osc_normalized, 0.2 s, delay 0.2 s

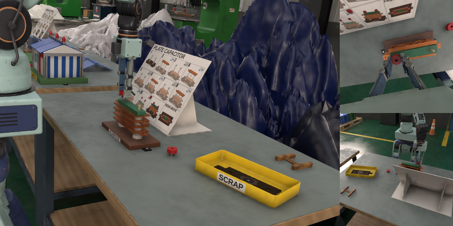R 450 260 144, 0 1 -100, 7 -100 -1, 28. Base. Camera -69 -895 457, 50 82 -29, 86 -50 9

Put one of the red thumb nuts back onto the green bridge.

[0.004, 0.001, -0.004, -0.003, 0.001, -0.529, 1.00, 0.000, 0.000, 0.000]
